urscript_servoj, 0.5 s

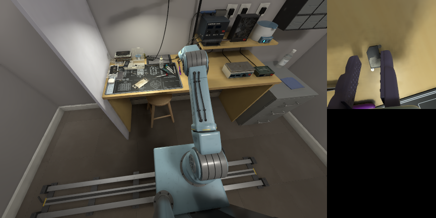R joints 0 58 -10 62 -34 75 -96, 705 -126 22, -9 -33 -94, -97 26 0, 27. Torso joints 386. Base. Camera 11 176 612, 56 -7 -83, -12 -99 0
servoj([0.0085, 1.0197, -0.1825, 1.0787, -0.5849, 1.3139, -1.6811])
rq_move(159)
set_torso([0.386])
set_base([0.000, 0.000, 0.0000])

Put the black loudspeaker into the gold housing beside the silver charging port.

servoj([0.0096, 1.0303, -0.1810, 1.0747, -0.5833, 1.3065, -1.6755])
